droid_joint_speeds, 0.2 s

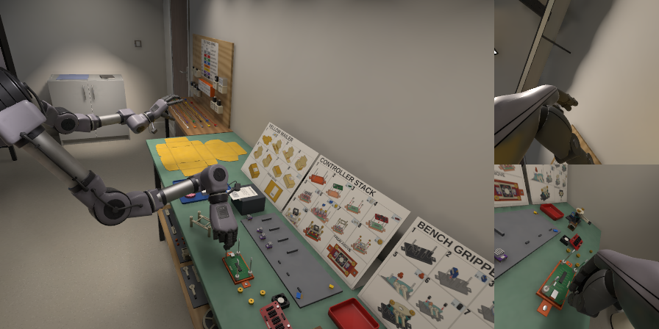R joints 22 19 70 -18 -103 101, 459 -533 79, -1 1 -100, -40 -92 0, 3, tips 15 37 123, 21 55 125, 5 55 124, -12 43 55, -28 40 51. L joints 43 8 44 159 -29 -167, 817 217 289, 97 4 -23, -23 26 -94, 96, tips 15 12 123, 26 -105 124, 5 -106 125, -16 -106 122, -40 -102 103. Torso joints 538. Base. Camera -76 -1029 727, 69 57 -44, 66 -75 7

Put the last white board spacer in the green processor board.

[-0.02, -0.05, -0.25, -0.03, 0.24, 0.11, 1.00, 0.000, 0.000, 0.000, 0.000, 0.000, 0.000, 0.000, 0.000, 0.000, 0.000, 0.000, 0.000, 0.000, 0.000, 0.000, 0.00, 0.00, 0.01, 0.00, 0.00, 0.00, 0.00, 0.000, 0.000, 0.000, 0.000, 0.000, 0.000, 0.000, 0.000, 0.000, 0.000, 0.000, 0.000, 0.000, 0.000, 0.000, 0.000, 0.000, 0.000, 0.00]
